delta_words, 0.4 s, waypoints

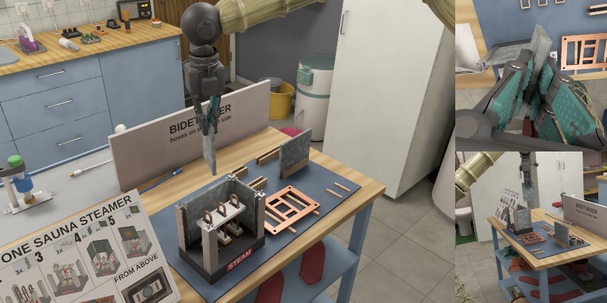R -55 442 806, 0 100 0, 95 0 31, 9. Camera 788, -1 54 84, 100 2 0

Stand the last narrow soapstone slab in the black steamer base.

R left 24 up 4 near 127 ccw 23 close 9
